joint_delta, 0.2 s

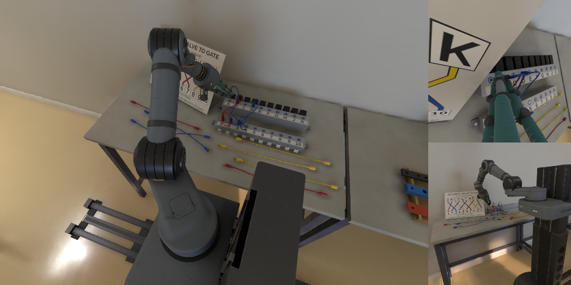R joints 44 30 54 86 -79 47 16, 149 -652 115, -49 -45 -75, -55 -50 66, 18. Torso joints 837. Base. Camera -36 100 800, 19 -54 -82, -95 -32 0

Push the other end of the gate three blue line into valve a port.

R500500500501502499498482
